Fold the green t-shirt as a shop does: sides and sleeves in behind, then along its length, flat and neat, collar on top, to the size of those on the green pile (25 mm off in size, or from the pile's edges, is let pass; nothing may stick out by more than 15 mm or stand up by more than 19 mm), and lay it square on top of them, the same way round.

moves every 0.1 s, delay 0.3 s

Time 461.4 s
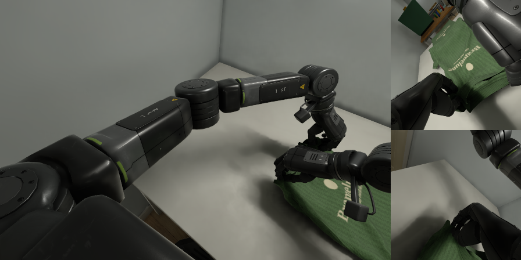C552 R560618302497600506421494562000t515544622i521557625m504556624r488553622l473555610e627563224 L590619330499599511422492562000t517454620i521438624m505441624r488443622l473441609e499568325 E531549

hold
hold
hold
E487500
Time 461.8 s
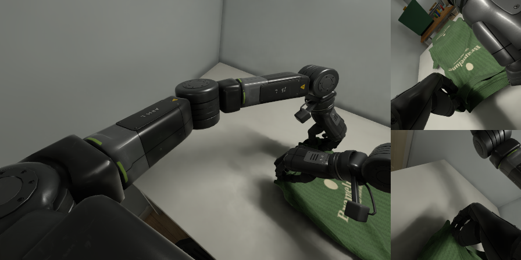C552 R560618302497600506421494562000t515544622i521557625m504556624r488553622l473555610e626563224 L591619330499599511422492562000t517454620i521438624m505441624r488443622l473441609e499568325 E531549

E461500
E426500
E395500
E375500
E368500
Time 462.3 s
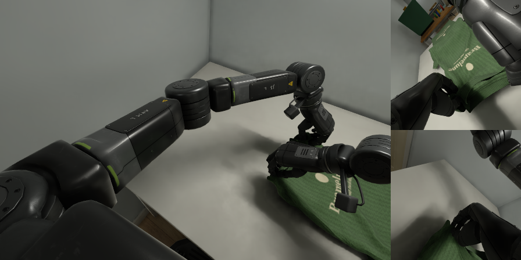C552 R553618307496600506416494554000t515544622i521557625m504556624r488553622l473555610e626563235 L581619338498599511417492555000t517454620i521438624m505441624r488443622l473441609e491568324 E526549

E378500
E401500
E436500
hold
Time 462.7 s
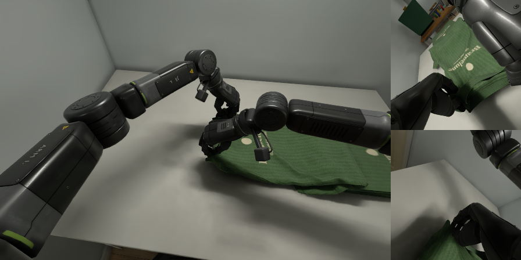C552 R501618323494600503400494499000t515544622i521557625m504556624r488553622l473555610e602562304 L507619364492599507400492499000t517454620i521438624m505441624r488443622l473441609e440567303 E493549

hold
hold
hold
hold
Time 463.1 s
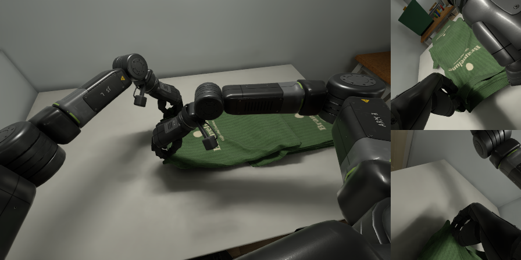C552 R480618321493600501403494477000t515544622i521557625m504556624r488553622l473555610e583563324 L478619362491599506403492478000t517454620i521438624m505441624r488443622l473441609e425568288 E480549

hold
R497500498 L497499498
R494501497 L494500497
R490502497 L490502497
R487503496 L488502496
R484504496 L484503495
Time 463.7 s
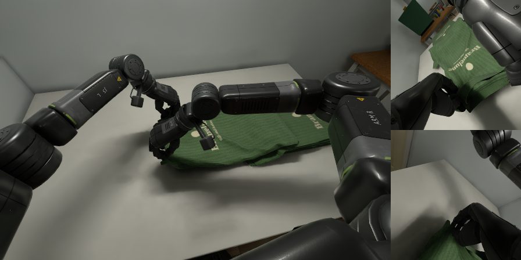C552 R479618320493600501403494477000t515544622i521557625m504556624r488553622l473555610e582563325 L476619362491599506403492477000t517454620i521438624m505441624r488443622l473441609e424568287 E480549

R481504495500501501500 L482503494
R480504494 L480504494500500499500
R480505494 L480503495501501499500
R480505494 L479503495
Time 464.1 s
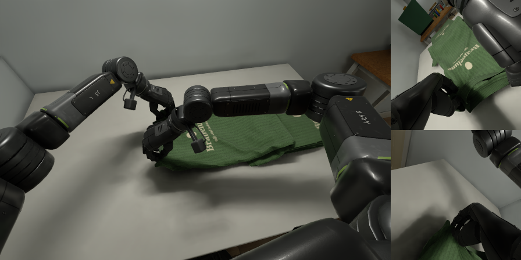C552 R473620319493600501403493477000t515544622i521557625m504556624r488553622l473555610e576565326 L470621361491599506403492477000t517454620i521438624m505441624r488443622l473441609e419569285 E480549

R480504495 L480503494
R480503494 L480503494
R480503494 L480503494500500499500
R479502494500501501500 L480502494
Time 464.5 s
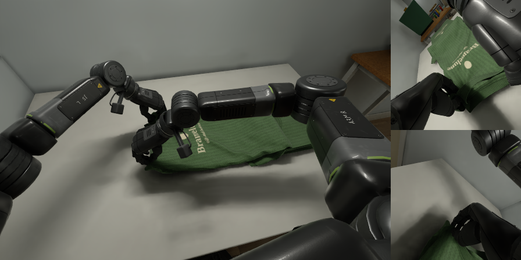C552 R465622317492600501403493477000t515544622i521557625m504556624r488553622l473555610e569567328 L462622359492599507403493478000t517454620i521438624m505441624r488443622l473441609e414571282 E480549

R479502495e480502502 L479502494
R479502495e480501502 L480501494
R480502495501500501500 L479502495
R480502494 L480502495
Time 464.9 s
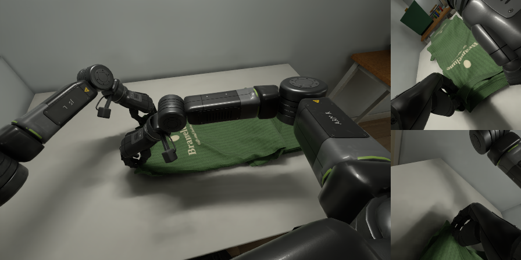C552 R457624315492600501403492478000t515544622i521557625m504556624r488553622l473555610e561569329 L455624357493600507403494478000t517454620i521438624m505441624r488443622l473441609e409572279 E480549

R480502494500500501500 L479501495
R480501494 L480501494
R480501495500500501500 L479501494
R480501495 L480501494
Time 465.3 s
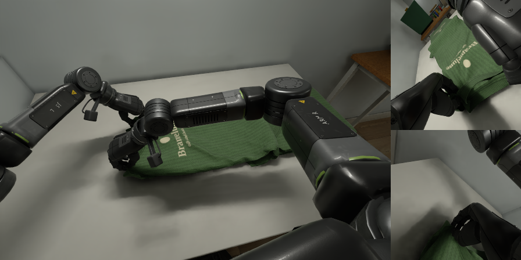C552 R449625313491600501403492478000t515544622i521557625m504556624r488553622l473555610e553570329 L446625355493600507403494478000t517454620i521438624m505441624r488443622l473441609e404572276 E480549

R480501494 L480501495
R482500495 L482501495
R485500496500500501500 L485500496
R489499497 L489499497
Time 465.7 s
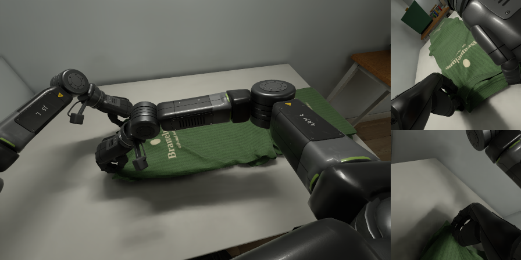C552 R441626312490600501403491478000t515544622i521557625m504556624r488553622l473555610e545572328 L438626353493600507403494478000t517454620i521438624m505441624r488443622l473441609e401573273 E480549

R493499497 L492499497
R497499499
R499499499
hold
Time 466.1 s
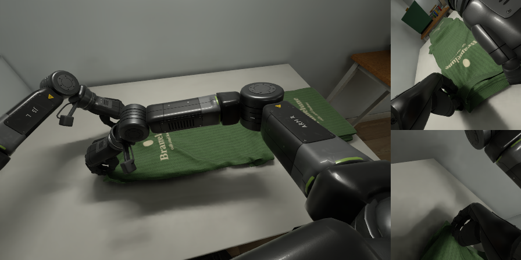C552 R435626310490599501403490478000t515544622i521557625m504556624r488553622l473555610e540573327 L433626352493600507403494478000t517454620i521438624m505441624r488443622l473441609e398573272 E480549

hold
hold
hold
hold
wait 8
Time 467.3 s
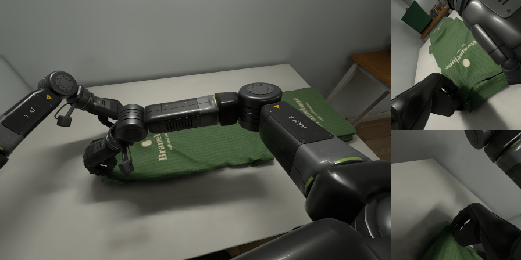C552 R435626310490599501403490478000t515544622i521557625m504556624r488553622l473555610e540573327 L432626352493600507403494478000t517454620i521438624m505441624r488443622l473441609e398573271 E480549

R455494490499500506500e462502491 L454493490499500504500
R409488480497500512500e425506476 L408487480498500508500
R390487473497500514500e412509462 L388486476498500509500
R405493476498500513500e425510456 L405492477498500508500
R435497483498500510500e447509462 L436496484499500506500
R470498492499501507500 L470497492499500504500
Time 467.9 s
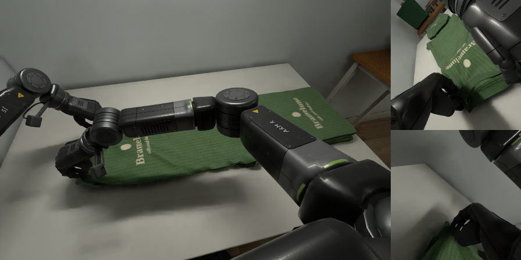C552 R407623304478598498405478478000t515544622i521557625m504556624r488553622l473555610e517574319 L404623346484599505403486478000t517454620i521438624m505441624r488443622l473441609e390568266 E480549

hold
hold
R501498499
hold
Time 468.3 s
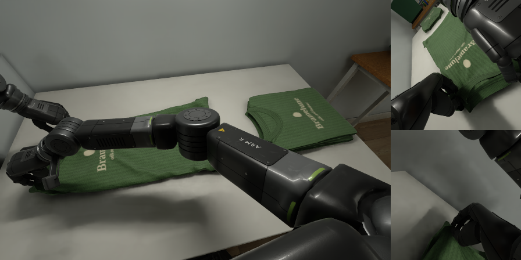C552 R390623300469595496407469480000t515544622i521557625m504556624r488553622l473555610e505577310 L387622342479598504404481478000t517454620i521438624m505441624r488443622l473441609e388565264 E480549

hold
R501499499 L501499499
hold
hold
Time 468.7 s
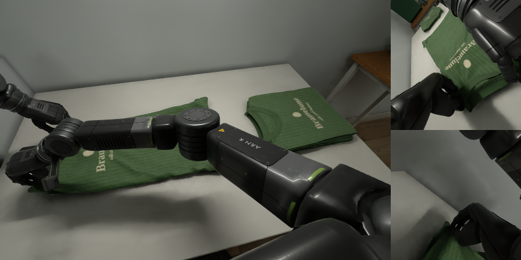C552 R390622300469595496407469480000t515544622i521557625m504556624r488553622l473555610e504577310 L387622342479598503404480478000t517454620i521438624m505441624r488443622l473441609e388565264 E480549

L502499500
L502499499
L502499499
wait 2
R501500504 L502500496
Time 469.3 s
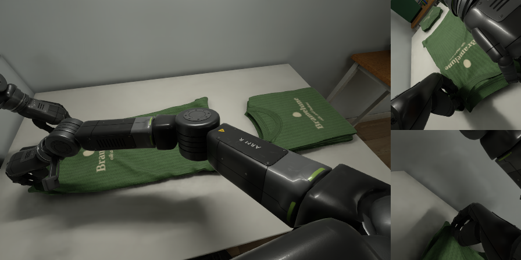C552 R390623300469595496407469480000t515544622i521557625m504556624r488553622l473555610e504577310 L387622342479598503404480478000t517454620i521438624m505441624r488443622l473441609e388565264 E480549

R501501508500499500500 L503501493
R501502509 L503503491
R500503508 L503503492
R501504508500500499500 L503504493
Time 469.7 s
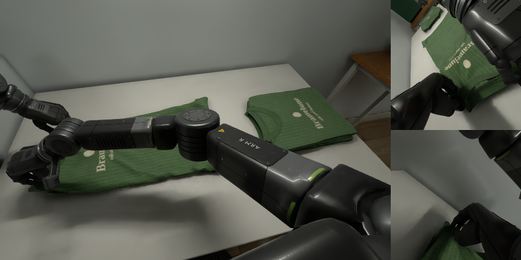C552 R389623302469595496407469479000t515544622i521558625m504556624r488553622l473555610e504577309 L387623341479598503404480479000t517454620i521438624m505441624r488443622l473441609e387566263 E480549

R502504507 L503504494
R502505506 L504506495500500499500
R503507506501500500500 L504507496
R503507505 L503507496501500499500
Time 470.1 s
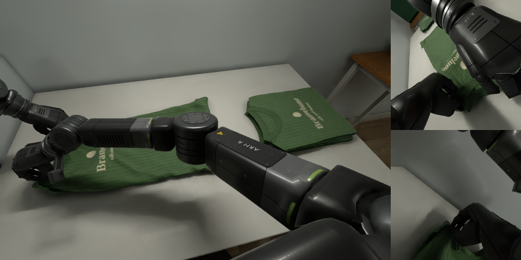C552 R389625305470595496407469479000t515544622i521558625m504556624r488553622l473555610e503578308 L388625339479598504404480478000t517454620i521438624m505441624r488443622l473441609e385567260 E480549

R503507504501500499500 L503507496501500499500
R503505501 L502506498
R503503499 L502504500500500499500
R503501498 L502501503500500499500
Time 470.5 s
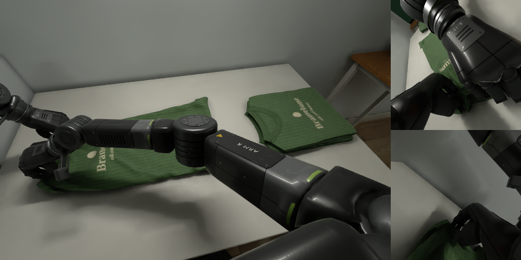C552 R390628308470595496407470478000t515544622i521558625m504556624r488553622l473555610e503579307 L389628337480598504404482478000t517454620i521438624m505441624r488443622l473441609e384569258 E480549

R504501496500500499500 L501501505500500499500
R504500492 L500500507
R505500490 L499500510500500499500
R505499488500500499500 L498499512
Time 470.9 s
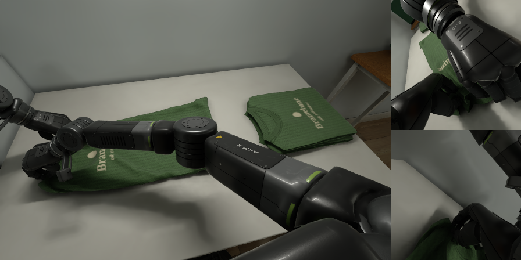C552 R391630307471596497407471478000t515544622i521558625m504556624r488553622l473555610e503580307 L389630338482598504404483478000t517454620i521439624m505441624r488443622l473441609e386570260 E480549

R505499487 L499500512
R503499490 L500499508
hold
L500499499501500500500
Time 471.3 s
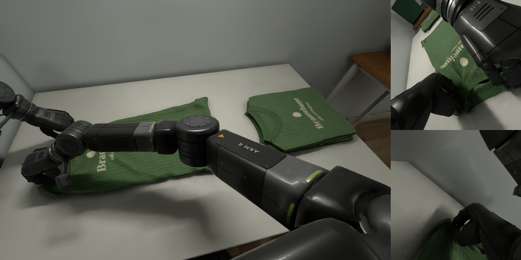C552 R392630303473596497406472478000t515544622i521558625m504556624r488553622l473555610e504580308 L388630342483599504404485478000t517454620i521439624m505441624r488443622l473441609e389569264 E480549

L501499499
hold
hold
Rt502513495i499490497m500498499r500502500l499502500 Lt500491496i499509497m500502499r500498500l500498500
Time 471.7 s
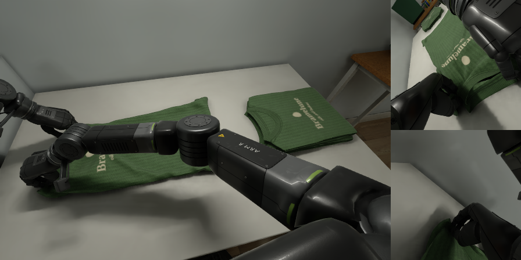C552 R392630302473596497406473478000t515544622i521558625m504556624r488553622l473555610e505580308 L388631344484599505404485478000t517454620i521439624m505441624r488443622l473441609e392569267 E480549

Rt501497500i500502500m500507501r499510501l499508501 Lt499507502i500498500m499492501r499490501l499490501
Rt500479503i500515501m500515501r500521501l499519501 Lt498526504i500486501m499484501r500482500l500485501
Rt500472503i500520500m500519501r500518500l500518500 Lt498532504i500481501m500484501r500480500l500481500
Rt500474502i500518500m500516500r501511499 Lt499529502i500481501m500484501l500485499
R502498499t500483500i500509500m500509500r500508499l501509499 L501499499t500514500i500486500m500488500r500492499l500491499
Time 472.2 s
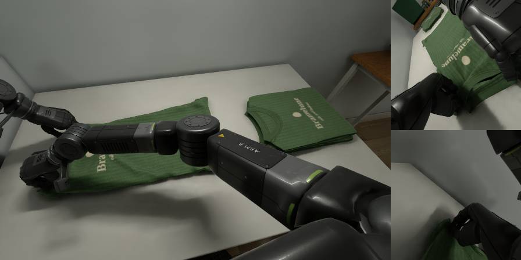C552 R392630302473596496406473478006t515540622i521561625m504562625r487563622l472563611e505580308 L388630344484599505404485478011t516461622i521435625m504434625r487434623l472432610e392569267 E480549

R502500500500501500500t500487500i500502500l500507499 Lt500504500i500490500m500491500
Rt500490500 Li500493499m500494500
R502500500t500491500 Lt500499500
R502500500 L501500499i501498500
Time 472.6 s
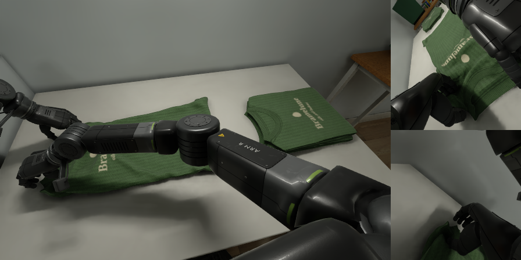C552 R392630302472596497406472479045t515518624i521578625m504577625r487577622l472578610e505580308 L388630344484599505404485478055t515488624i521418625m504418625r488420621l472418609e392568267 E480549

Rt500494501
R502500500 L502499499i501501501m500500501
L502499499
R502499500t500497501 L501498499i500502500m500501500
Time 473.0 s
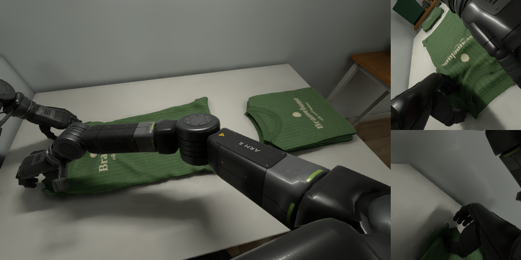C552 R392629302473596497406472479049t515513624i521578625m504577625r487578622l472581609e505580309 L388630344484599505404485478056t515487624i521415625m504416625r487419621l472418609e392568267 E480549

R502496500 L501495499i500503500m500501500
R503492500501500500500t500499500e500492504 L501491499
R503487500 L502485499500501500500i500503500m500502500
R504482500t500503500 L502481499
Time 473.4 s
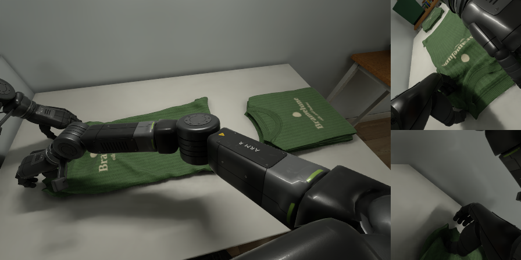C552 R392629302473596497406473479051t515512625i521578625m504577625r487578622l472581609e505579309 L388629344484599505404485478054t515487624i521417625m504417625r487419621l472417609e391568267 E480549

R505482500500500499500t500504500 L502481499
R505483500500500498500 L502483499
R507485499500500498500 L503485500500500499500
R510485500501500498500 L504485500
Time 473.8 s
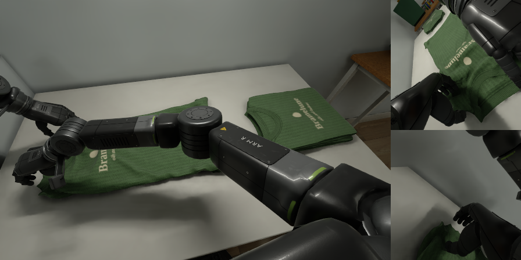C552 R393623302473596498406473479049t515513625i521578625m504577625r487578622l472581609e506575312 L388624344484599505403485479052t515487624i521420625m504419625r487419621l472417609e390566266 E480549

R515485500501500497500 L505485501501500499500
R518486500500500497500 L506485501501500499500
R522486500500500497500 L506486501
R525487501501500497500 L507487502501500499500
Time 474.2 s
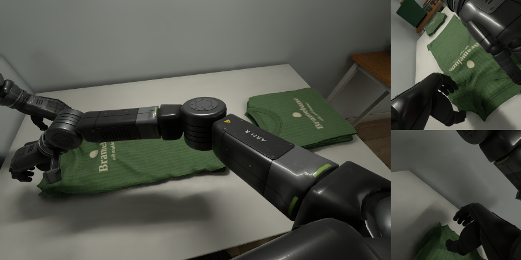C552 R397618302477597498405477479047t515515625i521578625m504577625r487578622l472581609e509572315 L389618344485599505403486479052t515487624i521420625m504419625r487419621l472417609e389564266 E480549

R528487502501500497500 L508487502501500499500
R531487501500500497500e523488515 L509486503
R534487501500500497500 L509486503500500499500
R537487501501500497500 L510487503
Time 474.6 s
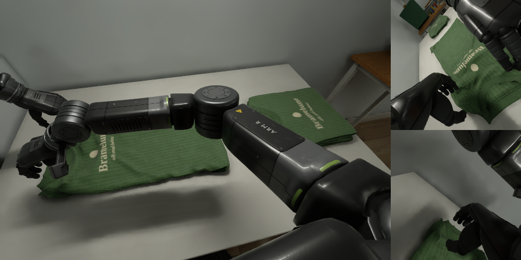C552 R406613303481598499404481479047t515515625i521578625m504577625r487578622l472581609e516568321 L392613345486599506403488479052t515487624i521420625m504419625r487419621l472417609e389562266 E480549

R540488501501500497500 L511488503501500499500
R542488501500500497500 L512488504501500499500
R546488502500500497500 L512488504
R548488502500500497500e540489510 L513489505501500499500
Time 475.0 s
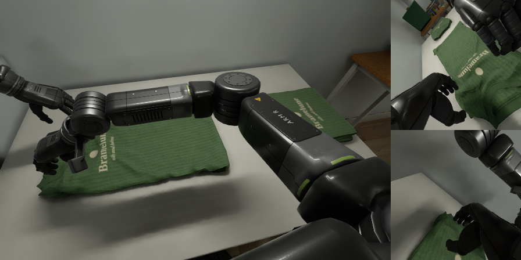C552 R421608304484599500404485479047t515515625i521578625m504577625r487578622l472581609e528564327 L395608347488599507403489479052t515487624i521420625m504419625r487419621l472417609e389560267 E480549

R550488502500500497500e542488508 L514489505
R548490501500499497500e542489506 L513489505501500499500
R532493501e527494503 L509493503500500499500
R513497500500500499500 L504497500
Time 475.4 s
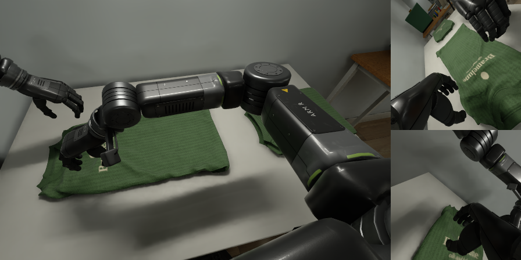C552 R439604305488599501403488479047t515515625i521578625m504577625r487578622l472581609e544560331 L399604349489599508403491478052t515487624i521420625m504419625r487419621l472417609e390559268 E480549

hold
hold
hold
hold
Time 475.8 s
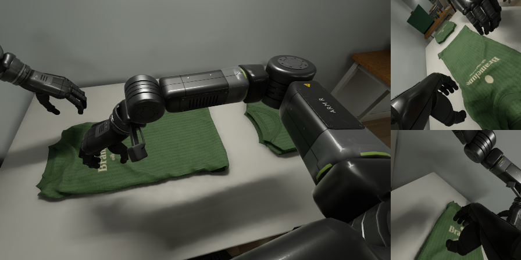C552 R447602305489599501403490479047t515515625i521578625m504577625r487578622l472581609e551558331 L401602350490599508403492478052t515487624i521420625m504419625r487419621l472417609e390558269 E480549

B500500499
B500496490
B501490474
B501484457
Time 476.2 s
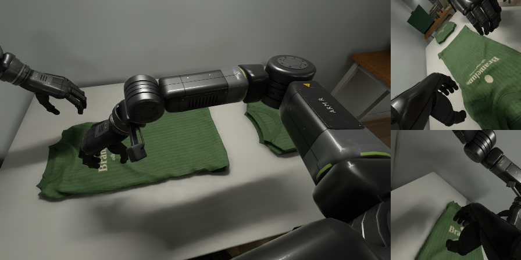C552 R447602305489599501403490479047t515515625i521578625m504577625r487578622l472581609e551558331 L401602350490599508403492478052t515487624i521420625m504419625r487419621l472417609e391558269 E480549

B501479444
B501476437
B501477438
B500479444
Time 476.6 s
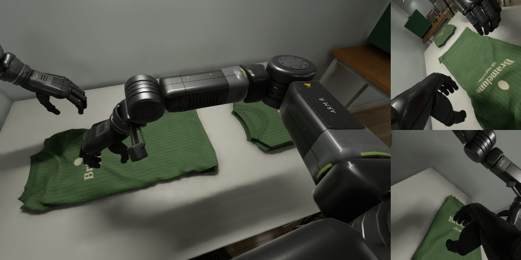C552 R448602305490599501403490479047t515515625i521578625m504577625r487578622l472581609e553558332 L402603350490599508403492478052t515487624i521420625m504419625r487419621l472417609e392558269 E480549

B500483455
B500490471
hold
hold
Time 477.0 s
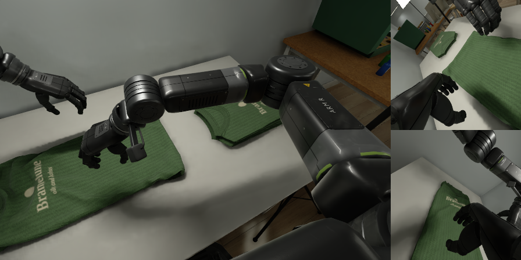C552 R447602305489599501403490479047t515515625i521578625m504577625r487578622l472581609e550558331 L401602350490599508403492478052t515487624i521420625m504419625r487419621l472417609e390558268 E480549

hold
hold
R503499500
hold
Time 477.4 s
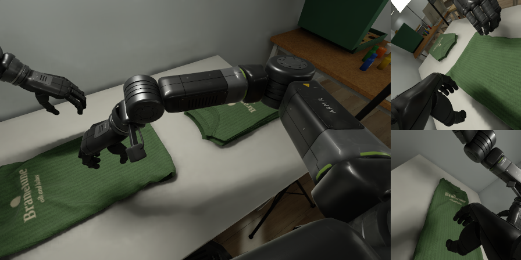C552 R447602305489599501403490479047t515515625i521578625m504577625r487578622l472581609e551558331 L401602350490599508403492478052t515487624i521420625m504419625r487419621l472417609e391558269 E480549

hold
hold
hold
R503501500500499500500t500501500r500498500l500498500 L506501500500499500500t500497500i500503500m500503500r500503500l500504500
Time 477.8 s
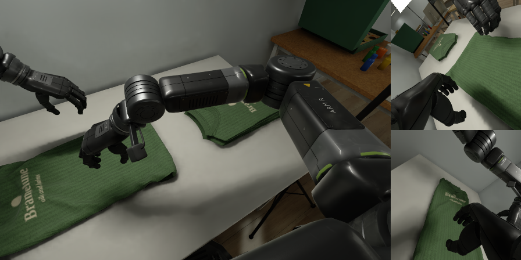C552 R447602305489599501403490479047t515515625i521578625m504577625r487578622l472581609e551558331 L401602350490599508403492478052t515487624i521420625m504419625r487419621l472417609e390558269 E480549

R506503502500497500500t500507499i500497500m500499500 L513503501501497499500i500502500m500501500r500504500
R509506503500496499500t500502500i500498500 L520505503501496499500t500488499i499506500m500503500
R511508503501495498500t500507499i500496500m500498500 L524507504501495499500t500499500i500501500m500501500
R513512504501493498500t500498500i500501500m500499500 L529511506501493498500t500491499i500506500m500504500
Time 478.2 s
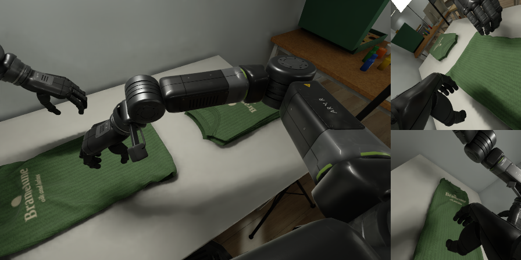C552 R448602305490599501403490478047t515516625i521578625m504577625r487578622l472580609e552558332 L403603350490599508403492477050t515485624i521421625m504421625r487420621l472419609e391558269 E480549

R514514506501491498500i500501500 L532514506502491498500t500504500i500499500m500502500
R514516506501491498500 L532515506502491498500
R513517505501491498500 L530516505502491498500i500498500
R512518504501491498500 L527517505502491497500
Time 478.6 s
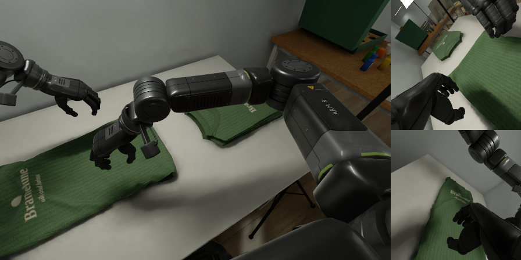C552 R453608308492600501406493468042t515519624i521576625m504576625r487577622l472579609e555560331 L414608353492599509406495467038t515478624i521426625m504424625r487423621l472421609e391563268 E480549

R510518504501491498500 L524517504502491497500
R508518503500491498500 L521518503502492498500
R506519502500492498500 L519519502501493498500
R505519502 L516519502501495498500
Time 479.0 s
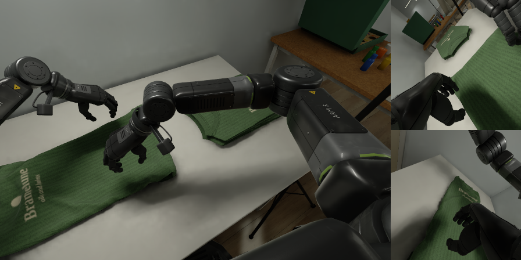C552 R458615310495600501410496456044t515518624i521576625m504576625r487577622l472579609e557564330 L425615355494599510410499456044t515483624i521424625m504424625r487423621l472421609e391568267 E480549

R505520501 L513520502
R504518502501500500500e502506498 L510518501
R503516501 L507515501
R502511500 L505511500
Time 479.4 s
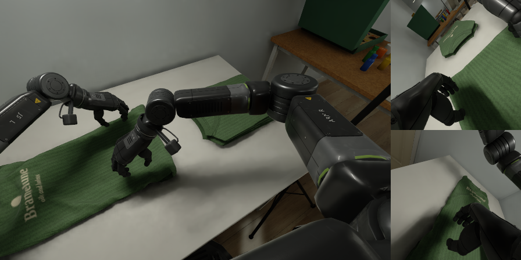C552 R460623311497600501414498450044t515518624i521576625m504576625r487577622l472579609e558568329 L432623357496599511414502449044t515483624i521424625m504424625r487423621l472421609e393573267 E480549

R501508499 L503508500
R501504499 L501504499
L501501499
hold
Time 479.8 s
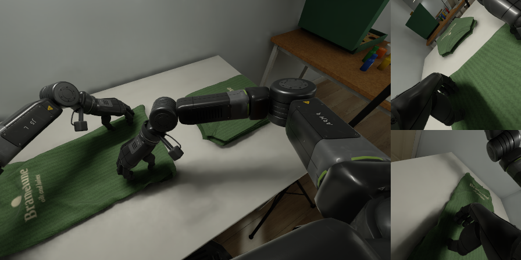C552 R460629311497600502414498449044t515518624i521576625m504576625r487577622l472579609e558570329 L434629357496599511414502449044t515483624i521424625m504424625r487423621l472421609e395575267 E480549

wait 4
L499498499
hold
hold
hold
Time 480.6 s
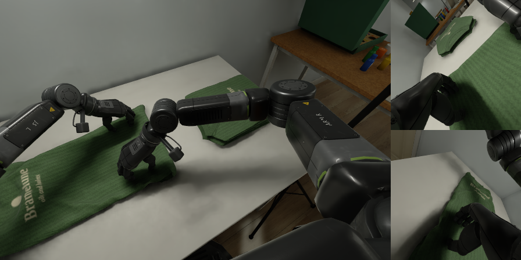C552 R460629311497600502414498450044t515518624i521576625m504576625r487577622l472579609e558571329 L434630357496599511414502449044t515483624i521424625m504424625r487423621l472421609e395576267 E480549

hold
R500500499 L500500499
R500502499 L500502499
R500503499 L500503500
R500503500 L501503500
R501503500 L501503500
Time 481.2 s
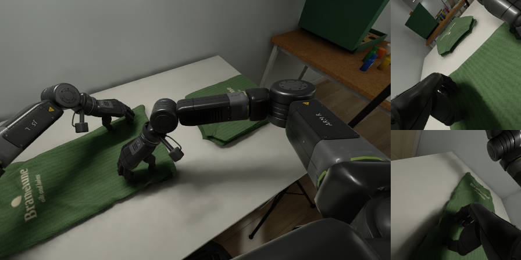C552 R460630311497600502414498450044t515518624i521576625m504576625r487577622l472579609e558571329 L434630357495599511414502449044t515483624i521424625m504424625r487423621l472421609e395576267 E480549

R501503499 L500504500
R501503499 L500504500
L500505499t500499500
L500504499
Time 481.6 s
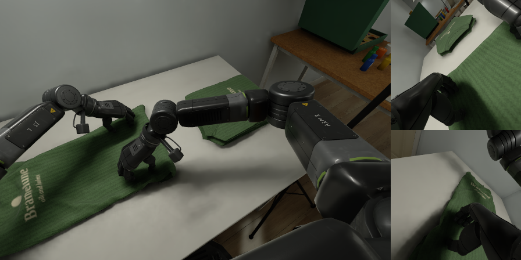C552 R460631311497600502414498450044t515517624i521576625m504576625r487577622l472579609e558572328 L434631357496599511414502449044t515483624i521424625m504424625r487423621l472421609e396577268 E480549

R501503500 Lt500499501
Rt500500501 Lt500498501
Lm500499500
Li500499500
hold
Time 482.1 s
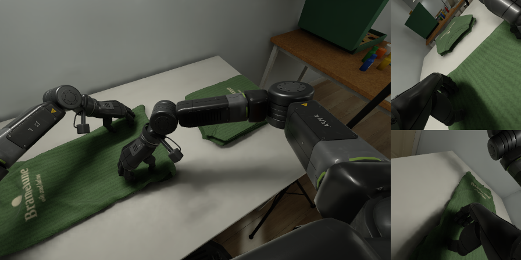C552 R460631312497600502414498450044t515517624i521576625m504576625r487577622l472579609e557572329 L433631358496599511414502449044t515483624i521424625m504424625r487423621l472421609e396577268 E480549

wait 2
Rt500502500i500499500r500495500l501495500 Lt500497499r500505500l500505500
Rt501512498i500495499m500498499r500494500l501494500 Lt500488498i500505500m500503500r500506500
Rt501521495i500490498m500495499 Lt501478495i500510499m500505499
Rt502527493i500487498m500493499 Lt502474493i499513497m500507498l501502500
R500502499i500490498m500494499r500497500l500497500 Lt502480495i500512498m500507499r500503500l501504500
Rt501505499i500495500m500496500r500496500l500496500 Lt501495499i500506499r500504500l500505500
